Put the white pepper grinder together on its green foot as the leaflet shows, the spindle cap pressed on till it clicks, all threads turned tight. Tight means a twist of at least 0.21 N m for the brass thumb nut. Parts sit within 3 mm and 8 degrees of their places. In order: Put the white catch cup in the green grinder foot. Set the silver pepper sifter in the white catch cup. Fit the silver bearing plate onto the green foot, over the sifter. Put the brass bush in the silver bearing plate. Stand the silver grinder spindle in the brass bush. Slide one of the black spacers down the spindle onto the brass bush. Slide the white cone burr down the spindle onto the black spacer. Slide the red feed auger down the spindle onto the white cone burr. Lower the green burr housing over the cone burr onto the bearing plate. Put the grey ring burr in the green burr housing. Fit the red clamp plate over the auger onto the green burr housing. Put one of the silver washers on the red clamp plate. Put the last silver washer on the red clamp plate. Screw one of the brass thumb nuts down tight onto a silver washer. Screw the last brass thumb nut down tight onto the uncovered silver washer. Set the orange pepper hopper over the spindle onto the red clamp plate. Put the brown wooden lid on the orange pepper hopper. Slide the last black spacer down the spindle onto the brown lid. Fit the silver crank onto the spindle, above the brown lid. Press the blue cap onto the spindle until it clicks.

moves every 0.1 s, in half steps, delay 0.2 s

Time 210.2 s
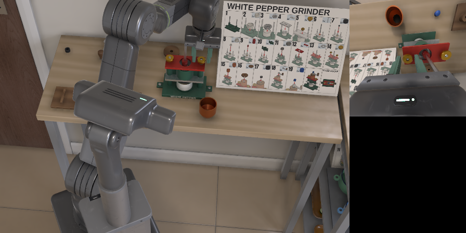C553 R524809541500600500400500498037e475705477

R498498498500392500500
R500498498500392500500
R500498498502392500500
R500500498502392500500
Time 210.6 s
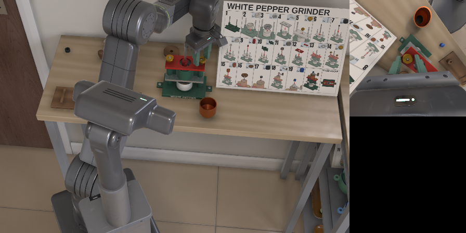C553 R524809542500600500434500425037e475705477

R498498498500392500500
R498498498500392498500
R500498498500392500500
R500498498500392500500
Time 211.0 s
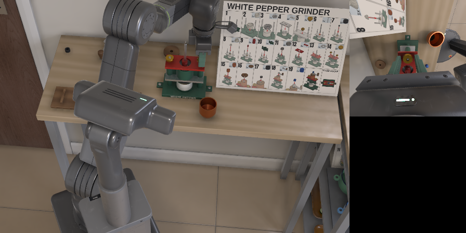C553 R524809542500600500511500401037e476705477

R500500498502400500500
R498498498502438500500
R497498496500480500500
hold
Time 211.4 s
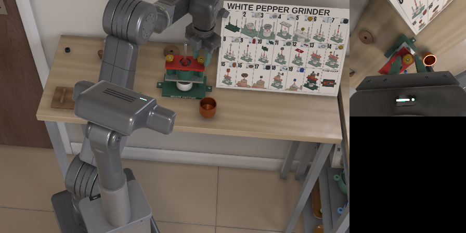C553 R524809542500600500573500432037e475705477

R500498498500500500463
hold
hold
hold
hold
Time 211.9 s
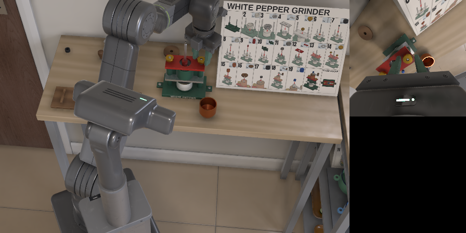C553 R524809542500600500579500439028e475705477

hold
R498498498500508500500
R498498498500546500500
R498498498500588500500
R498498498500604500500
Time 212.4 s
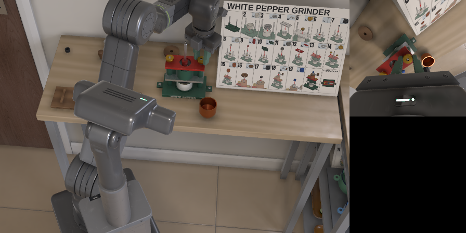C553 R524809542500600500577500437027e475705477

R498498498500608500500
R498498498500608500500
R498498498500608500500
R498498498500608500500
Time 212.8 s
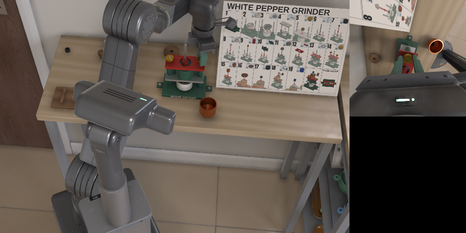C553 R524809541500600500514500401027e475705477

R498498498500608500500
R498498498500608500500
R498498498500608500500
R498498498500608500500
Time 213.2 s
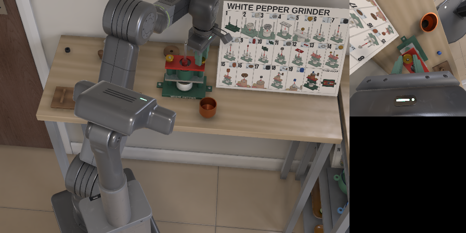C553 R524809541500600500445500417027e475705477

R498498498500608500500
R498498498500608500500
R498498498500608500500
R498498498500608500500
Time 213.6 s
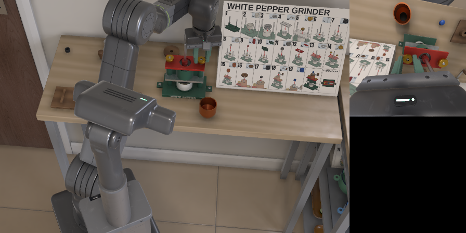C553 R524809541500600500400500495027e475705477

R498498498500608500500
R498498498500608500500
R500498498500608500500
R500498498500608500500
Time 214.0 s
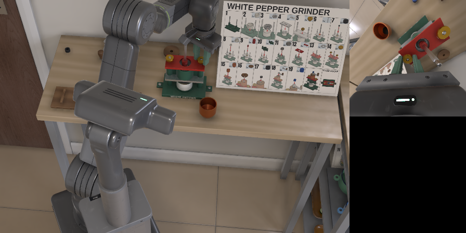C553 R524809541500600500429500571027e475705477

R500498498500608500500
R498498498500608500500
R498498498500608500500
R498498498500608500500
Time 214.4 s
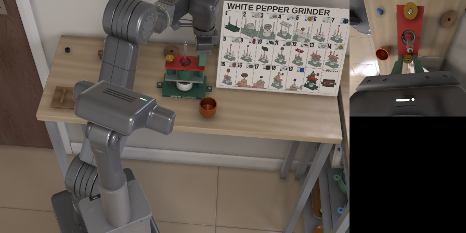C553 R524809541500600500505500600027e476705477

R500498498500608500500
R500498498500608500500
R500496498500608500500
R498496498500610500500
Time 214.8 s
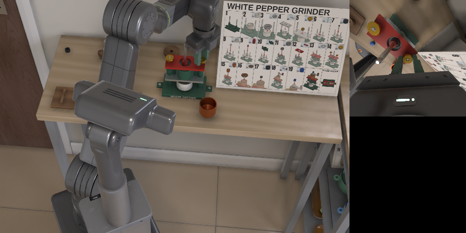C553 R524809542500600500577500564027e476705477

R498496498500602500500
R498496498500562500500
hold
hold
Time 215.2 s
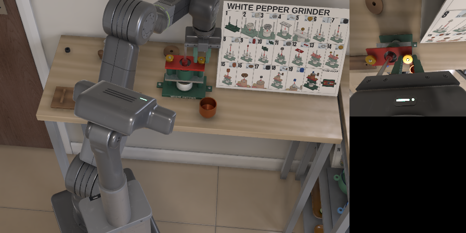C553 R524809542500600500600500496027e475705477

R498496498500500500500
R500496498500500500510
R500496498500500500509
hold
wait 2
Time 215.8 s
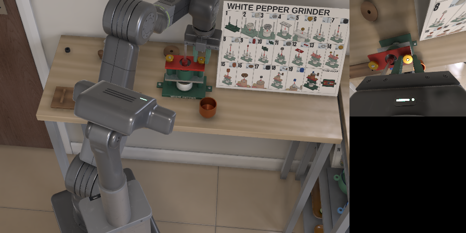C553 R524809542500600500598500478027e475705477

hold
R497500496500492500500
R498500498500454500500
R498498498500414500500
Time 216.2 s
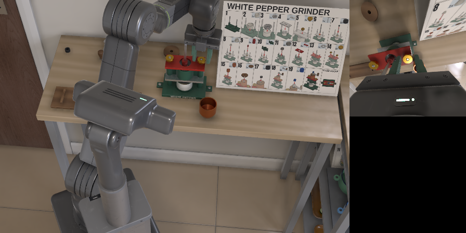C553 R524809542500600500598500479036e475705477

R500498498500396500500
R500498498500392500500
R500500498500392500500
R498500498500392500500
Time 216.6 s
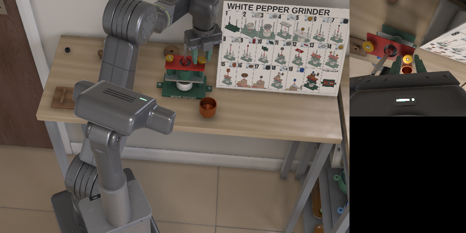C553 R524809542500600500594500533036e475705477

R497498496500392500500
R497498496500392500500
R500498498500392500500
R500498498500392500500
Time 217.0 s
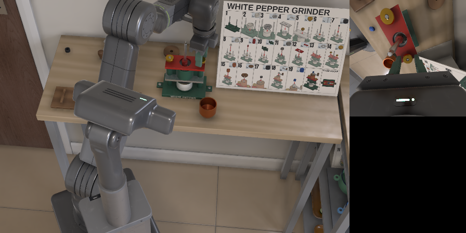C553 R524809541500600500529500596036e475705477

R500498498500392500500
R498498498500392500500
R498498498500392500500
R500498498500392500500
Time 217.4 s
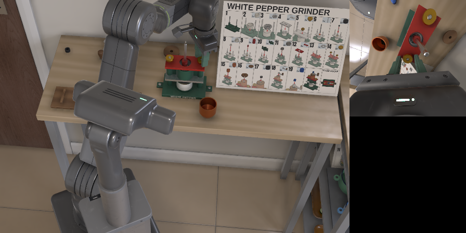C553 R524809542500600500449500586036e475705477

R500498498500392500500
R498498498500392500500
R498498498500392500500
R500498498500392500500
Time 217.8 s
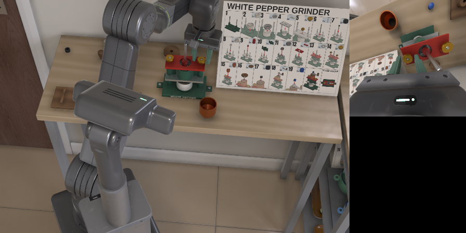C553 R524809542500600500404500529036e475705477

R500500498500392500500
R499500496500392500500
R497498496500392500500
R498498498502392500500
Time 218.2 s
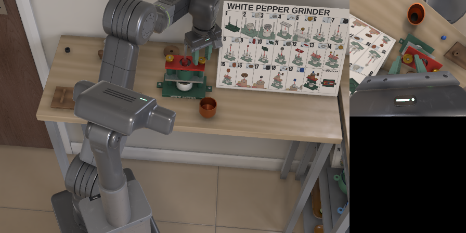C553 R524809542500600500420500440036e476705477

R500498498502392500500
R500498498500392500500
R498498498500392500500
R498498498500392500500
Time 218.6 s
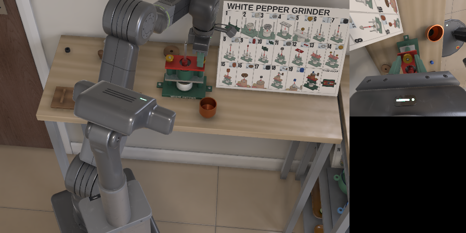C553 R524809541500600500490500400036e475705477

R500498498500394500500
R500498498502400500500
R500498498502438500500
R498498498500480500500
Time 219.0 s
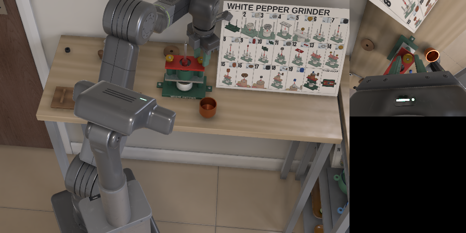C553 R524809542500600500559500419036e476705477

hold
R500500498500500500464
hold
hold
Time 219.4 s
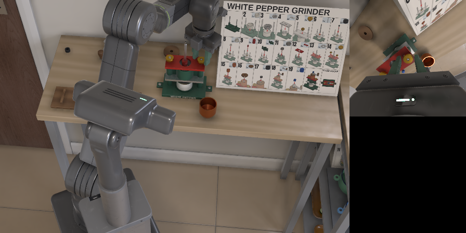C553 R524809542500600500579500438036e475705477

hold
R498498498500508500500
R498498498500546500500
R498498498500588500500
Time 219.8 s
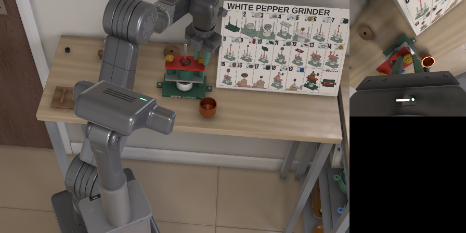C553 R524809542500600500578500438027e476705477

R498498498500606498500
R498498498500608498500
R498498498500608500500
R498498498500608500500
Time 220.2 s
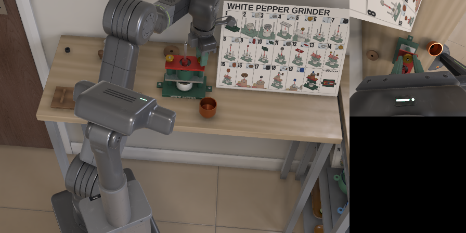C553 R524809542500600500524500403027e475705477

R498498498500608500500
R498498498500608500500
R498496498500608500500
R498496498500608500500
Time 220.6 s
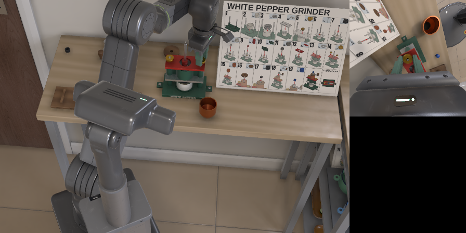C553 R524809541500600500444500417027e475705477

R498496498500608500500
R498496498502608500500
R498496498502608500500
R498496498500608500500
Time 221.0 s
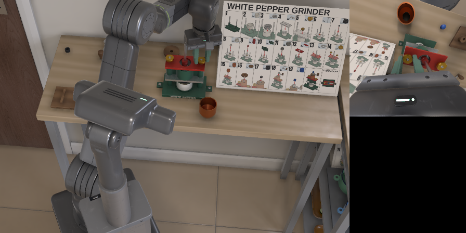C553 R524809541500600500401500485027e475705477

R498496498500608500500
R498496498500608500500
R500496498500608500500
R500496498500608500500
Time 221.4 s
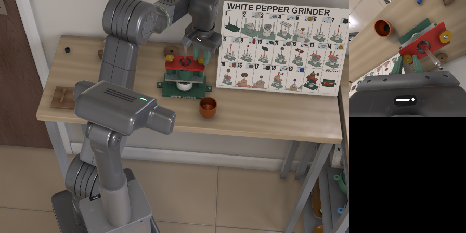C553 R524809541500600500416500555027e475705477

R500496498500608500500
R500496498500608500500
R500496498500608500500
R500496498500608500500
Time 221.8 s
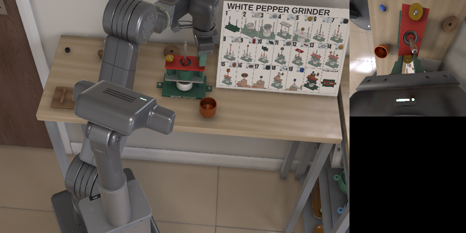C553 R524809541500600500495500600027e475705477

R500496498500608500500
R500496498500608498500
R500496498500608500500
R500496498500608500500
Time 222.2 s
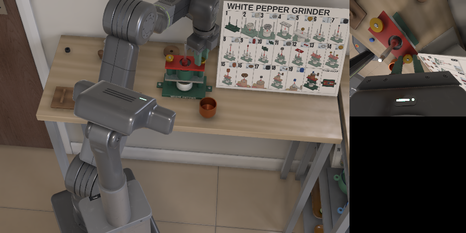C553 R524809542500600500563500578027e476705477

R500496498500608500500
R500496498500602500500
R498496498500562500500
R498496498500520500500
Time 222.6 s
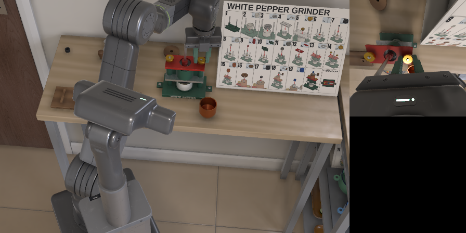C553 R524809542500600500600500496027e476705477

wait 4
R497494496
hold
hold
R497494496500500500510
R497494496500500500509
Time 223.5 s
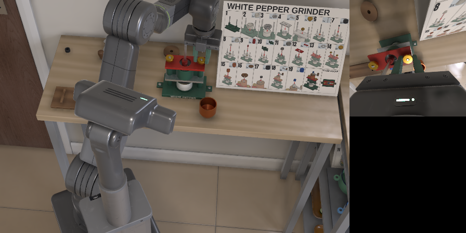C553 R524809542500600500598500478027e475705477

hold
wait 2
R498496498
R500498498500476500500
R500500498500432500500
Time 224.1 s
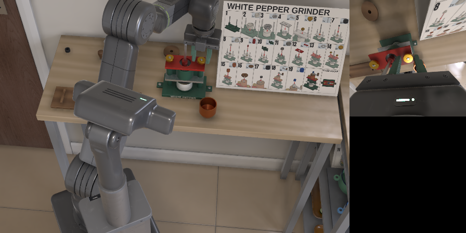C553 R524809541500600500598500478036e475705476

R500500498500402500500
R498498498500392500500
R498498498500392500500
R500498498502392500500
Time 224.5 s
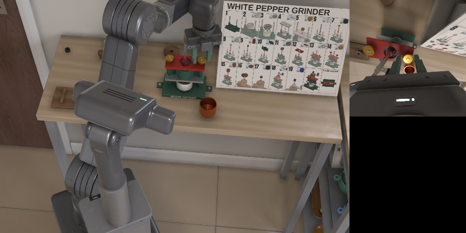C553 R524809542500600500594500533036e475705477

R500498498502392500500
R499498496500392500500
R498498498500392500500
R498498498500392500500
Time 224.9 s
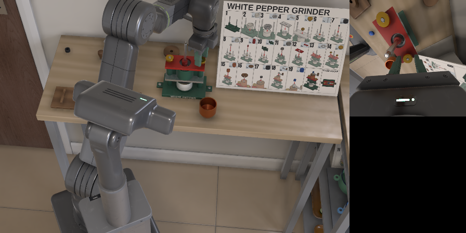C553 R524809542500600500548500588036e475705476

R500498498500392500500
R500498498500392500500
R500500498500392500500
R498500498500392500500
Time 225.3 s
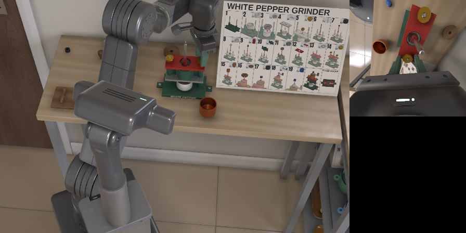C553 R524809542500600500458500591036e475705476

R498498498500392498500
R498498498500392498500
R499498496500392500500
R499498496500392500500
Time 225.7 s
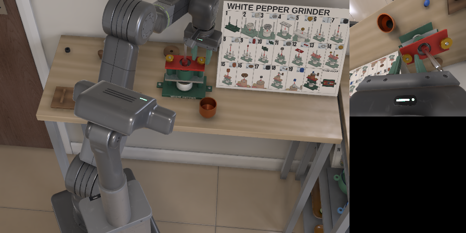C553 R524809542500600500404500530036e475705477

R500498498500392500500
R498498498500392500500
R498498498500392500500
R500498498500392500500
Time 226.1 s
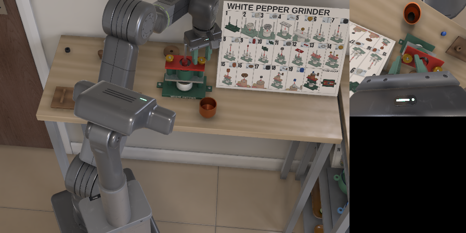C553 R524809541500600500409500458036e475705477

R500498498500392500500
R500498498500392500500
R498498498502392500500
R498500498502392500500
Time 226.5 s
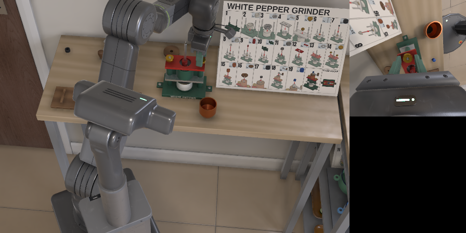C553 R524809541500600500470500405036e475705477

R500498498500392500500
R500498498500392500500
R500498498500418500500
R497498496500462500500
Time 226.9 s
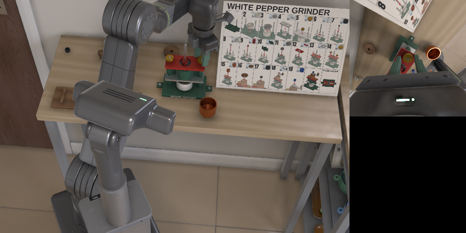C553 R524809542500600500559500419036e475705477

hold
hold
R500498498500500500464
hold
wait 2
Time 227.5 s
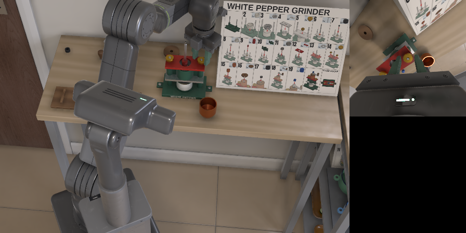C553 R524809541500600500579500439036e475705477

hold
hold
R498500498502526500500
R498500498502570500500
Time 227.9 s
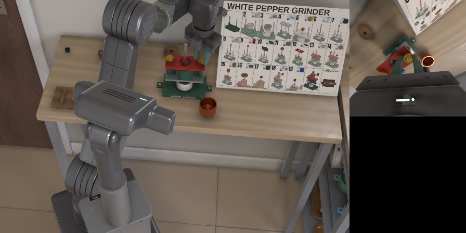C553 R524809541500600500579500439027e475705477

R498498498500598500500
R498498498500606500500
R498498498500608500500
R498498498500608500500
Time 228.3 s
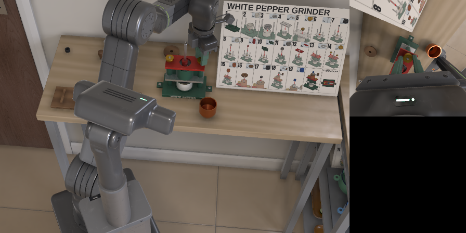C553 R524809541500600500534500406027e475705476

R498498498500608500500
R498498498500608500500
R498498498500608500500
R498498498500608500500
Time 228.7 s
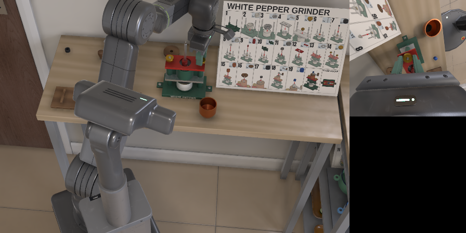C553 R524809542500600500454500411027e475705476

R497498496500608500500
R497498496500608500500
R497498496502608500500
R497498496502608500500
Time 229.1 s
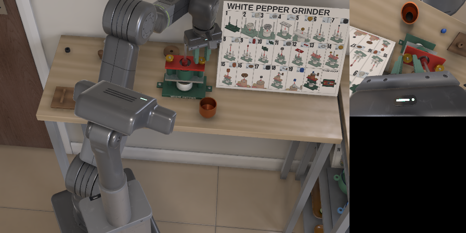C553 R524809542500600500403500475027e475705477

R497498496500608500500
R497498496498608502500
R497498496500608502500
R497498496500608500500
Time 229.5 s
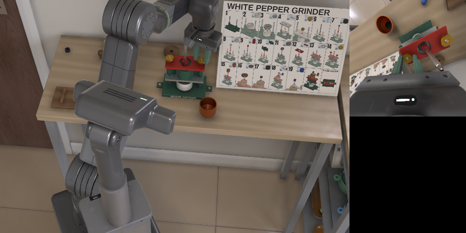C553 R524809542500600500411500546027e475705476

R496498499500606500500
R496498499500606500500
R496498499500608502500
R496498499500610502500
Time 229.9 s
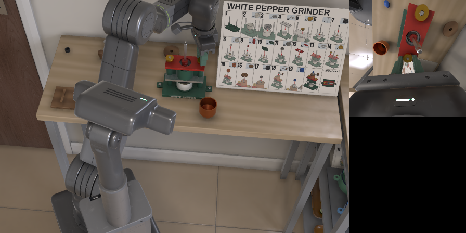C553 R524809542500600500473500596027e475705477

R496498499500610500500
R496498499500608500500
R498498498500608500500
R499498496500610500500
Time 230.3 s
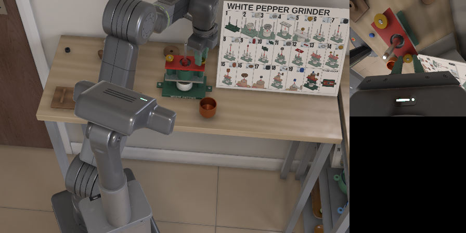C553 R524809542500600500562500579027e475705477

R499498496500610500500
R499498496500610500500
R497498496500586500500
R497498496500548500500
